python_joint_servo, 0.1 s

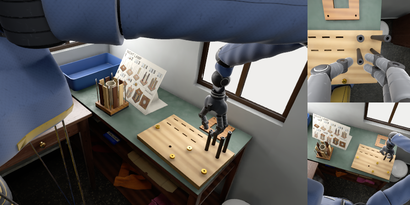R joints 95 57 -127 103 -60 -6 -119, 664 -469 924, -2 -4 -100, -29 -96 5, 28, tips 0 -26 177, 15 24 178, -15 24 178. Torso joints 909. Camera -178 -670 1611, 70 44 -56, 56 -83 5
arm.servo_j([1.652, 0.992, -2.216, 1.796, -1.041, -0.101, -2.078])
arm.gripper.move(0.028)
arm.move_thumb(0.000, -0.026, 0.177)
arm.move_index(0.015, 0.024, 0.178)
arm.move_middle(-0.015, 0.024, 0.178)
torso.move(0.909)

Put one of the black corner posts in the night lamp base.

arm.servo_j([1.579, 1.004, -2.143, 1.777, -1.055, -0.131, -2.102])
arm.move_thumb(0.000, -0.026, 0.176)
torso.move(0.916)
